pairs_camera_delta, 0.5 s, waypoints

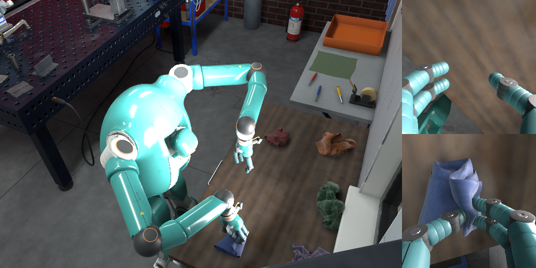R 139 403 1339, 26 76 60, 84 13 -53, 0, tips 0 -8 142, 12 9 145, -12 9 145. L 183 133 1500, 4 71 70, 42 62 -66, 49, tips 0 34 145, 12 -33 147, -12 -33 147. Base. Camera 2078, -4 -71 -70

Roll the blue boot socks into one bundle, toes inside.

R: position x=-17 y=+5 z=+18 rotation rx=+1.9 ry=+0.4 rz=+3.3 thumb thumb_x=+0 thumb_y=+16 thumb_z=-9 index index_x=+0 index_y=-14 index_z=-6 middle middle_x=+0 middle_y=-14 middle_z=-6 | L: position x=+0 y=+0 z=+0 grip=+1 thumb thumb_x=+0 thumb_y=+0 thumb_z=+0 index index_x=+0 index_y=+1 index_z=+0 middle middle_x=+0 middle_y=-1 middle_z=+0 | base forward=+0 left=+0 turn_left=+0.0
